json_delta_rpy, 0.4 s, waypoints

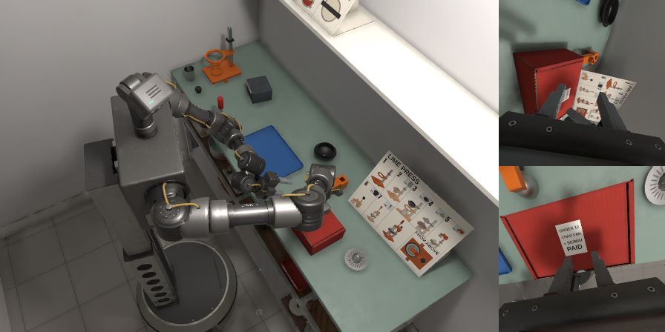R 584 -152 144, -1 5 -100, 24 -97 -5, 32. L 507 -30 183, 84 2 -55, 54 14 83, 55. Base. Camera 137 -813 1531, 16 56 -81, 96 -27 0

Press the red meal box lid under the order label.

{"right": {"position": {"x": 5.8, "y": -54.4, "z": 50.8}, "rotation": {"roll": -0.1, "pitch": 0.4, "yaw": 0.1}, "grip": 0.70}, "left": {"position": {"x": -0.7, "y": -1.0, "z": 0.3}, "rotation": {"roll": 0.1, "pitch": 0.0, "yaw": 0.0}}, "base": {"forward": -0.1, "left": 0.0, "turn_left": 0.0}}
